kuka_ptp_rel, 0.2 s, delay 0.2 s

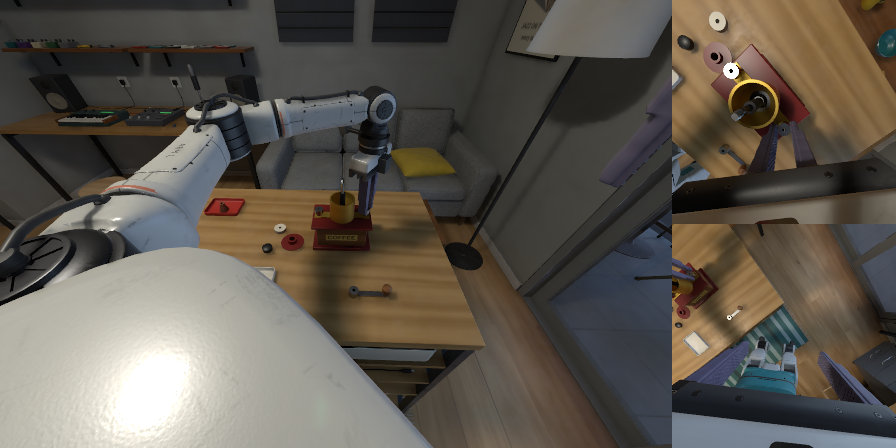R joints 153 10 -116 76 -29 99 -124, 370 -40 435, 0 0 -100, 0 -100 0, 128. L joints 94 54 -91 79 92 -93 129, 528 370 125, 0 0 -100, 97 23 0, 24. Torso joints 392. Base. Head 47 42. Camera 127 61 508, 51 54 -67, 73 -68 0

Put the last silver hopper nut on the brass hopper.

R: PTP_REL {A1 -0.01, A2 -0.06, A3 0.01, A4 -0.09, A5 0.01, A6 0.05, A7 -0.01}
L: PTP_REL {A1 0.03, A2 0.10, A3 -0.04, A4 0.11, A5 0.01, A6 0.13, A7 -24.75}
L: GRIP(0.0)
